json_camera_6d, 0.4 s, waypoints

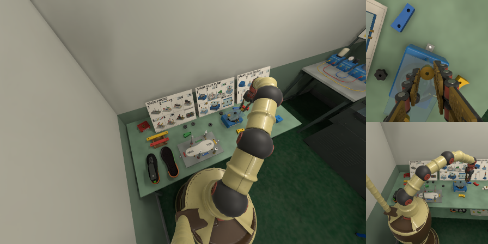R 538 -122 1098, 1 56 83, 75 55 -37, 24. Base. Camera 1014, 0 -55 -84
{"arm": {"position": [0.538, -0.122, 1.098], "rotation": [0.665, -0.624, 0.411, 0.747, 0.550, -0.374], "gripper": 0.024}, "base": [0.000, 0.000, 0.000]}

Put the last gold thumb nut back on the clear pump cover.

{"arm": {"position": [0.539, -0.122, 1.099], "rotation": [0.678, -0.614, 0.403, 0.735, 0.561, -0.382], "gripper": 0.019}, "base": [-0.001, 0.000, 0.000]}
